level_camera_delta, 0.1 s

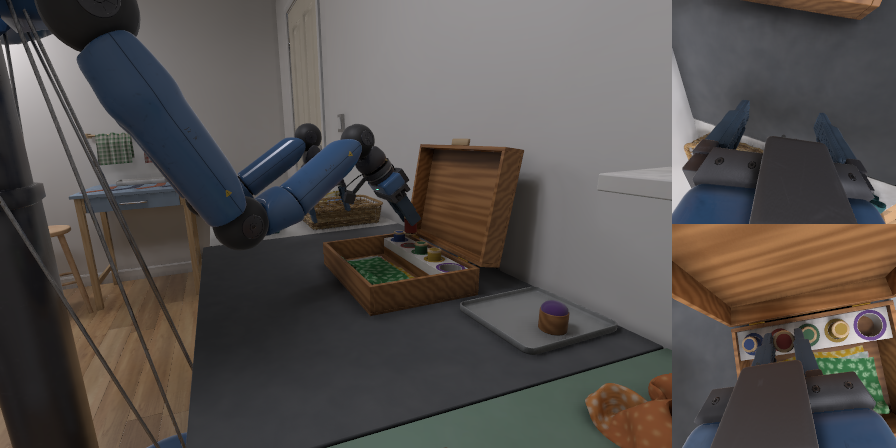R 168 205 881, 55 82 17, 30 0 -95, 29. L -25 227 1074, 23 97 7, -93 24 -29, 94. Base. Camera 332, -1 24 97, 100 4 0

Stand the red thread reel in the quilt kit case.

R500514510500500500497 L500500500 B500500500
